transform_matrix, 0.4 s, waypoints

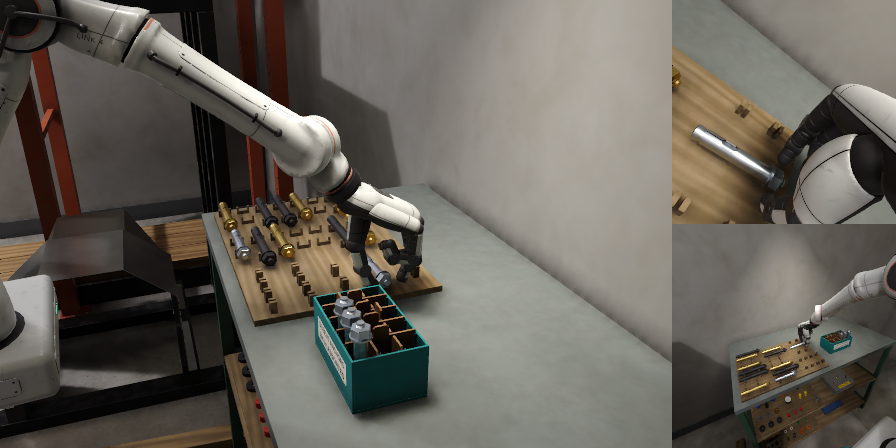R 731 -130 39, 2 -1 -100, 100 -9 2, 22, tips 22 36 177, 21 97 178, 9 62 105, -14 57 94, -30 55 85. Base. Camera 284 -982 553, 35 85 -40, 92 -39 -3
matrix: 0.089 0.996 0.017 0.731 0.996 -0.089 -0.008 -0.130 -0.007 0.018 -1.000 0.039; gripper: 0.022; thumb: 0.022 0.036 0.177; index: 0.021 0.097 0.178; middle: 0.009 0.062 0.105; ring: -0.014 0.057 0.094; little: -0.030 0.055 0.085
base: 0.000 0.000 0.000

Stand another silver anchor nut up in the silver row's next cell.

matrix: 0.093 0.996 0.015 0.730 0.996 -0.093 -0.005 -0.128 -0.004 0.015 -1.000 0.038; thumb: 0.022 0.036 0.176; index: 0.022 0.097 0.178; little: -0.030 0.056 0.084
